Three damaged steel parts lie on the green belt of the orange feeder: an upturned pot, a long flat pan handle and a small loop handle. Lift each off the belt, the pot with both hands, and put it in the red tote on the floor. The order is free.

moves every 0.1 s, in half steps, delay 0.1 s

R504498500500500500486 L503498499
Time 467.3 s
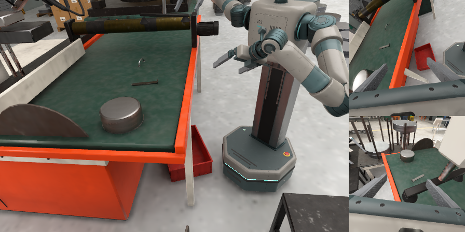C537 R512573605454555430419506558128e573573723 L552614489456563564589540522128e645624425

R505482509505504498500
R505460522512512492481
R505436537521520488500e492416479
R504420548525526483486e511384472
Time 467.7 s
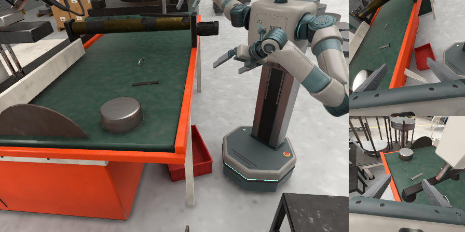C537 R512569607453558434421505561101e573570722 L552614489456563564589539522128e645623425

R503418556526530481500e532368464
R501422560525532479487e547368460 L504498500
R497432565523534478500e535386457
R492442567522536477486e518408460
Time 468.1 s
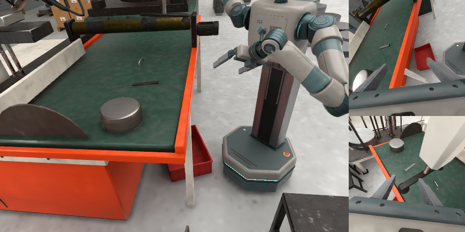C537 R512557617450573452433503574074e577551717 L552614489456563564589539522128e645623425

R485458568517538477500e510426463
R478472571513540477486e495448472
R473490573510542478500e490464478
R469504574507544479500
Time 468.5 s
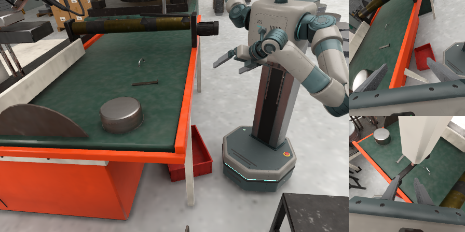C537 R508550628453583471451503587046e580537711 L552614488456563564589539522128e645623425

R463520571503544479500
R458532569500546480500
R452546566499546484500
R449558565496546485500e495498498
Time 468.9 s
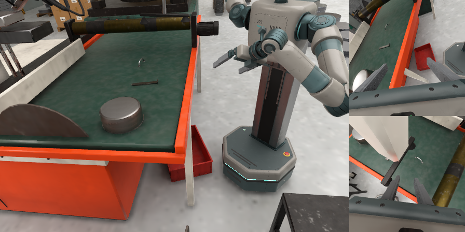C537 R502554640458589483476507597046e578534709 L552614489456563564589539522128e645623425

R444570560494546489500
R441578557493548490500
R439586551493548492500
R437592546493548492500
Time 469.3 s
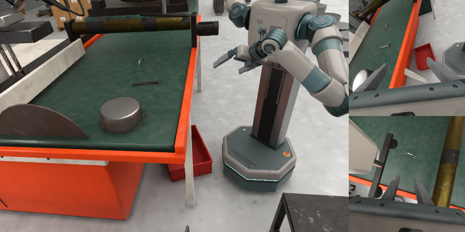C537 R490568651461592492507512599046e576536709 L552614489456563564589539522128e645623425

R435596541490548493500e470512499
R435598536491548496500e469510497
R437598533491548496500e462510496
R437598528490546498500e455512493
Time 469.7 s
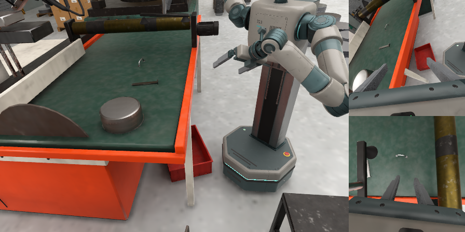C537 R480582657464593496531516594046e572537710 L552614489456563564589539522128e645623425

R436598524490546498500
R436598519490548498500
R436596515490548498500
R436594510490548498500
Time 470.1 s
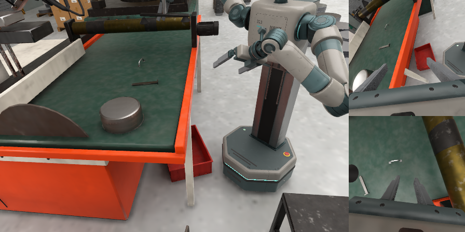C537 R469599661465594500556520581046e564540708 L552614489456563564589539522128e645623425

R438592505488546497500
R442588502488546497500
R444582497488546497500
R444578492486548496500
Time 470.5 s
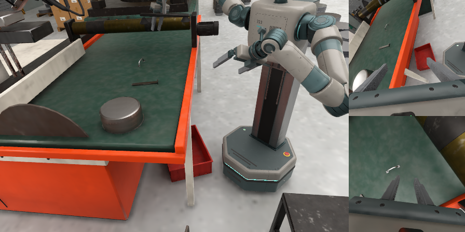C537 R458615662468595503576523561046e553544706 L552614489456563564589539522128e645623425

R447572487486546496500e427542478
R448568483484546497500e429546477
R450562479484546497500
R452558476482546496500
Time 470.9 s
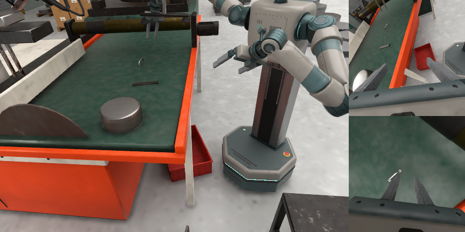C537 R448629659473596503591525533046e538553702 L552614489456563564589539522128e645623424

R453550472482544496500
R454546470479544497500
R458540468478544499500
R459534464476542500500
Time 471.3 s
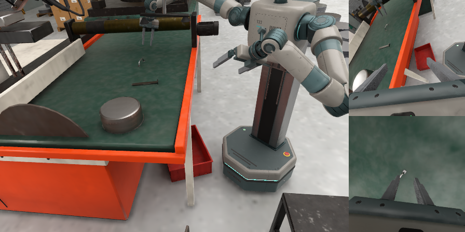C537 R440636655475597500596525509046e531560699 L552614489456563564589539522128e645623424

R461526460476542500500
R463520457475542502500
R467516456477538503500
R474510462479532503500
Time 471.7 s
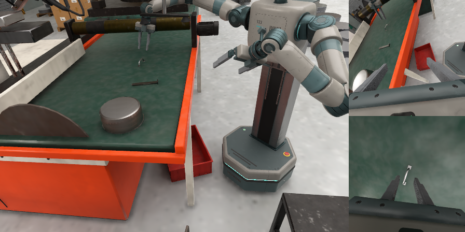C537 R433641648475597492596523482046e525567696 L552614489456563564589539522128e645623424

R482504472484524501500
R491500485490514502500
hold
hold
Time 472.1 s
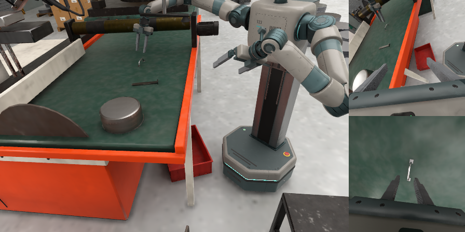C537 R430643644473595488592522468046e522567694 L552614489456563564589539522128e645623424

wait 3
R504496500
R508494501
hold
hold
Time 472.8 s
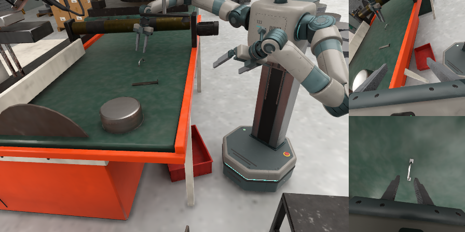C537 R430643644472595488592522468046e522568694 L552614489456563564589539522128e645623424

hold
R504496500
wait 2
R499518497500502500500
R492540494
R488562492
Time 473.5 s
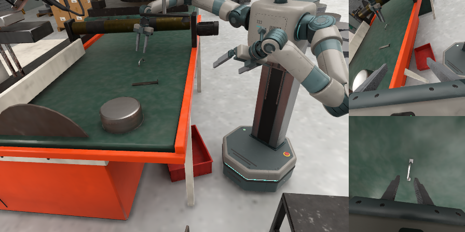C537 R430644643472595488592522467046e522568694 L552614489456563564589539522128e645623424

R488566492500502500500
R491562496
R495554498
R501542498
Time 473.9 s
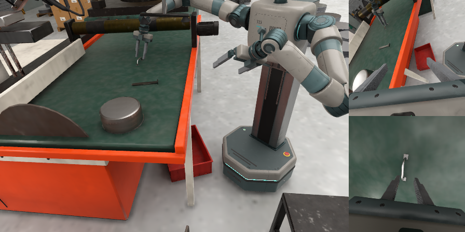C537 R427655642473596488592522466046e519569691 L552614489456563564589539522128e645623424

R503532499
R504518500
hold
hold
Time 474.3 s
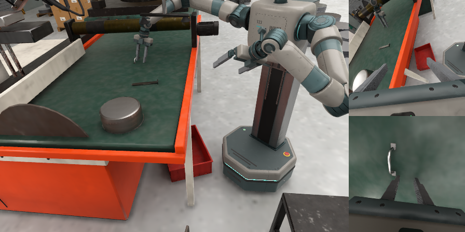C537 R427661642473595488591522466046e517570689 L552614489456563564589539522128e645623424

hold
hold
R503466499
R502436501
R495406511e509468500
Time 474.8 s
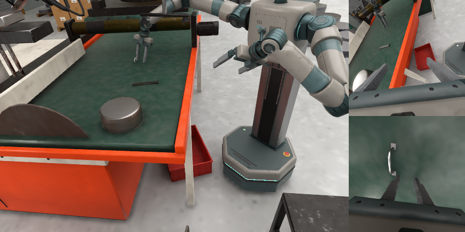C537 R427659642473595488591522466046e517570690 L552614489456563564589539522128e645623424

R488400527
R468428556
R454468578500498500500
R454520578
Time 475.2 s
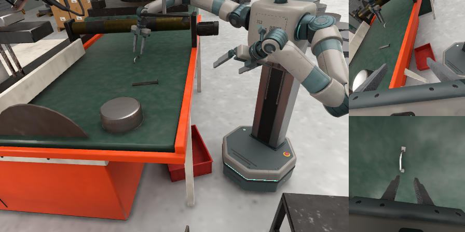C537 R423645648472595488591522466046e519567690 L552614489456563564589540522128e645623424

R463552562
R479568537
R492566518
R501556507
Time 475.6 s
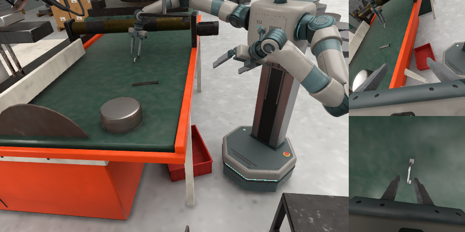C537 R417653657473595487592521467046e516570688 L552614489456563564589539522128e645623425

R503542503
R504526502
hold
hold
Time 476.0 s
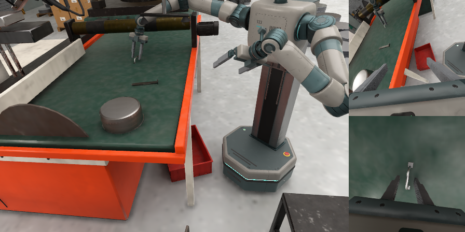C537 R417661658473595488592522467046e515573687 L552614489456563564589539522128e645623424

hold
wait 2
R504496500502500501460
R504496500502500501460
R504496500500500500472
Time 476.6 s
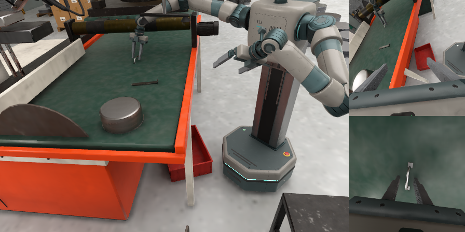C537 R417661658473595488592522467028e515573687 L552614489456563564589539522128e645623424

R504496500
R504490500
R506466501502500501500
R510438502
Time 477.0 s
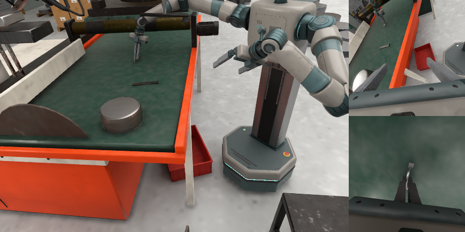C537 R417661658473595488592522467007e515573687 L552614489456563564589539522128e645623424

R528410506512502499500e520482518
R549396513520504496500e525478522
R569398523531506494500
R582408528536508492500
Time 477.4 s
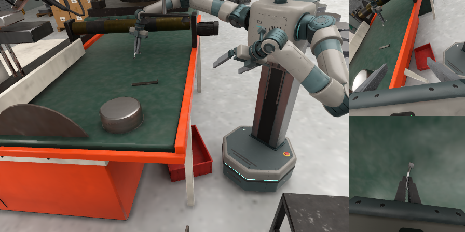C537 R420649659473596493592523468007e518571691 L552614489456563564589539522128e646623424

R582426528536508492500
R572442526532508493500
R550464521
hold
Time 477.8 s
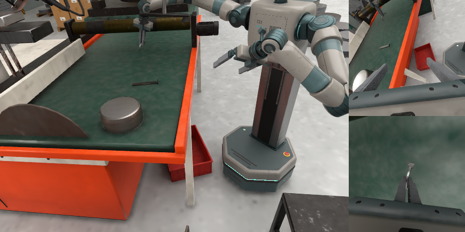C537 R433635663476596514591527469007e524564695 L552614489456563564589539522128e645623425

hold
R505496502503500499500
R504496500
hold
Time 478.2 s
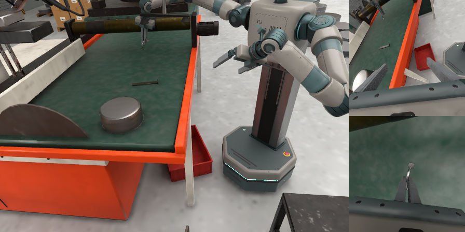C537 R435634664478596517591526469007e524564695 L552614489456563564589539522128e645623425

hold
hold
hold
R504492500e496494498 L504494500e497496501
R504480500e496484498 L504482500e497486501
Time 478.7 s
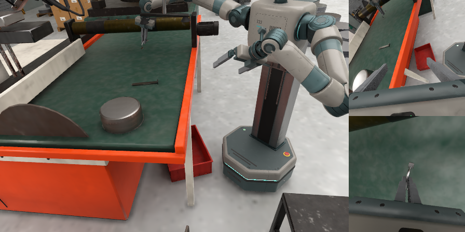C537 R435634664478596517591527469007e524564694 L552614489456563564589539522128e645623424

R504466500e497470497 L504468500e497472501
R504452500e497456497 L503456499e497458501
R504442500e497444497 L503444499e496446500
R504430500e498436495 L503432499e494438499
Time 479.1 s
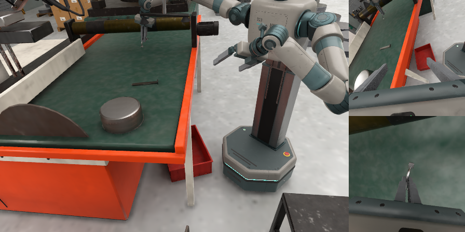C537 R435630664478596517591527469007e524560695 L552610489456563564589539522128e645619425

R504432502e498438495 L504434500e494440499
R504438502e498442495 L504440500e496444500
R504442500e497444497 L504444502e496448500
R504444500e497444497 L502446501e497450501
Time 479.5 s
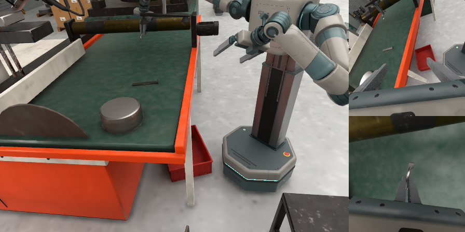C537 R435620664478596517591527469007e524550694 L552600489456563564589539522128e645609424

R504444500e497444497 L503446499e497448501
R504442500e497442497 L503444499e497448501
R504442500e497442497 L504444500e497446501
R504444500e497442497 L504446500e499448502
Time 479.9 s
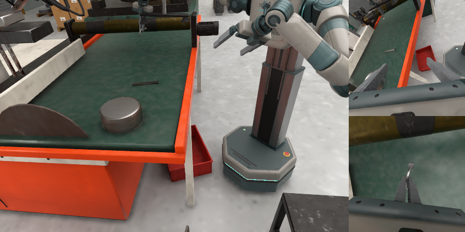C537 R435611664478596517591527469007e524541694 L552591489456563564589539522128e645601424

R504442500e497440497 L504444500e497446501
R504442500e497440497 L504444500e497446501
R504440500e497440497 L504442500e497444501
R504440500e497440497 L504442500e497444501
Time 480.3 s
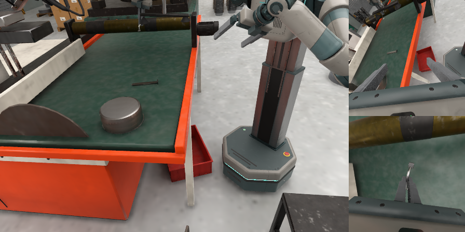C537 R435600664478596517591527469007e524530694 L552580489456563564589539522128e645589424

R504438500e497440497 L503440499e497442501
R504438500e497438497 L503440499e497442501
R504442500e497440497 L503444499e499444502
R504450500e497444497 L504452500e501450503
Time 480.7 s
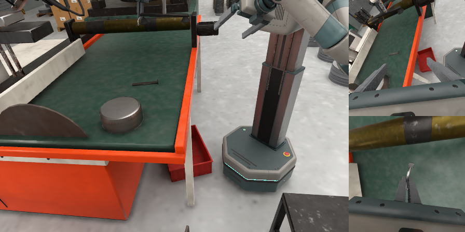C537 R435592664478596517591527469007e524523694 L552572489456563564589539522128e645582424

R504464500e497458497 L504466500e501464503
Re497474497 L504480500
hold
hold
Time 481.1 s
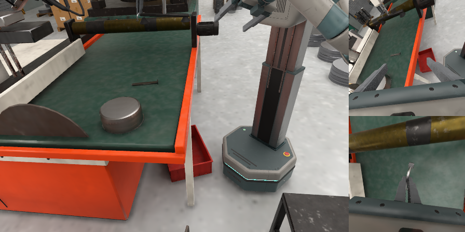C537 R435586664478596517591527469007e524515695 L552566489456563564589539522128e646575425

hold
R530510496499498502500e513510515
R558528489499494502500e528502526
R586548480497492501500e543480531
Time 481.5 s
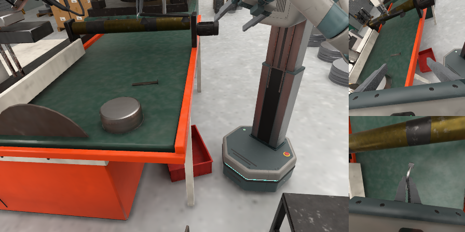C537 R435586664478596517591527469007e525515695 L552565489456563564589539522128e646575425

R601556476496490500500e547460526
R614564473492490499500
R618572468490490498500
R620574464486492496500
